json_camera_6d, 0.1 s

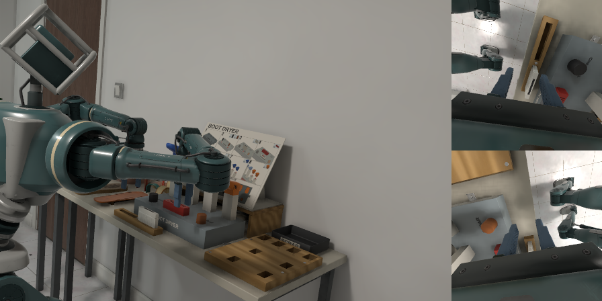R -137 164 1302, -12 98 15, -66 4 -75, 34. L -337 121 1461, -12 98 16, 65 -4 76, 50. Base. Camera 538, 11 -98 -16
{"right": {"position": [-0.137, 0.164, 1.302], "rotation": [0.746, 0.185, -0.639, -0.656, 0.038, -0.754], "gripper": 0.034}, "left": {"position": [-0.337, 0.121, 1.461], "rotation": [-0.749, -0.193, 0.634, 0.652, -0.042, 0.757], "gripper": 0.050}, "base": [0.000, 0.000, 0.000]}

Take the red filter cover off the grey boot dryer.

{"right": {"position": [-0.137, 0.164, 1.302], "rotation": [0.746, 0.185, -0.640, -0.656, 0.037, -0.754], "gripper": 0.034}, "left": {"position": [-0.337, 0.121, 1.462], "rotation": [-0.749, -0.192, 0.634, 0.652, -0.042, 0.757], "gripper": 0.050}, "base": [0.019, -0.030, -0.012]}
